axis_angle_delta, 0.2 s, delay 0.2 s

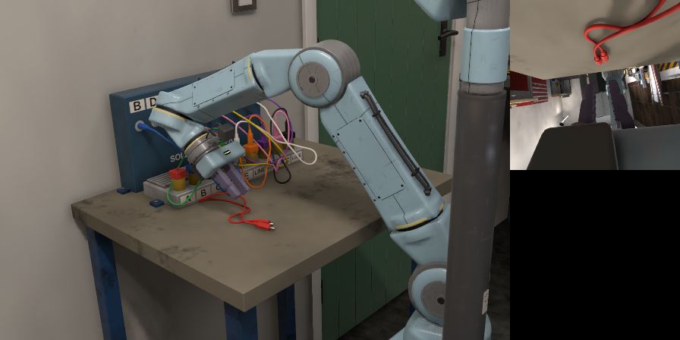R 434 136 71, -70 -14 -71, 20 -98 -1, 19. Camera -374 836 504, 69 -64 -34, -70 -72 -5

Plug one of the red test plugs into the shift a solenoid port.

position: -5.5 -1.2 -2.7; rotation: -0.10 0.05 0.99 2.1; gripper: 1.8
